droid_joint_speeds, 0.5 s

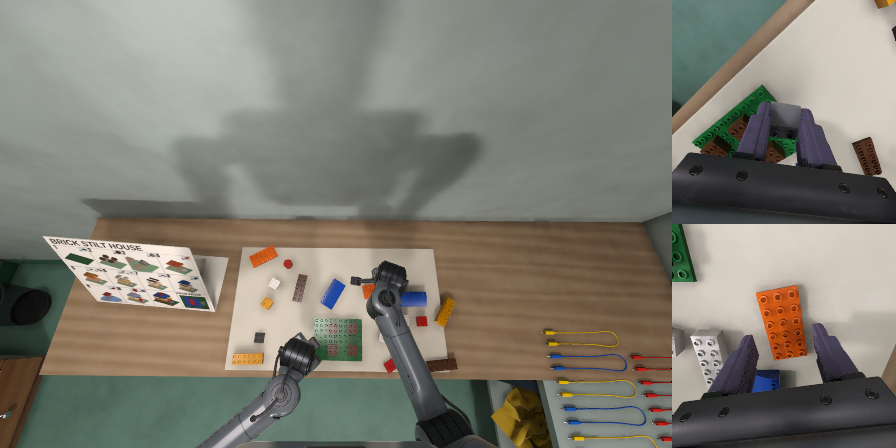R joints -9 -6 -17 86 38 -77 59, 349 -144 857, 0 0 -100, 99 17 0, 61. L joints -23 19 -50 108 32 -78 -30, 162 87 882, 0 1 -100, 77 64 0, 31. Torso joints 657. Base. Head 0 68. Camera 217 0 1765, 37 0 -93, 0 -100 0

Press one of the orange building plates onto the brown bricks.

[-0.01, 0.00, -0.01, 0.00, 0.00, 0.01, 0.00, 0.35, 0.28, -0.07, -0.08, -0.22, -0.63, -0.06, -0.56, 1.00, 0.000, 0.000, 0.000, 0.000, 0.00, 0.00]
